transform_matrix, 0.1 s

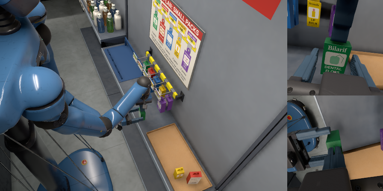R 514 33 931, 0 0 -100, 99 -11 0, 2. L 498 34 882, 99 -10 0, -10 -99 0, 67. Base. Camera 177 -697 1988, 28 59 -76, 93 -38 4
right matrix: 0.107 0.994 -0.004 0.514 0.994 -0.107 -0.001 0.033 -0.001 -0.004 -1.000 0.931; gripper: 0.002
left matrix: -0.002 -0.103 0.995 0.498 -0.004 -0.995 -0.103 0.034 1.000 -0.004 0.002 0.882; gripper: 0.067
base: 0.000 0.000 0.000

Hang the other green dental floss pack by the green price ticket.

right gripper: 0.000
left matrix: 0.001 -0.103 0.995 0.508 -0.005 -0.995 -0.103 0.034 1.000 -0.005 -0.002 0.882
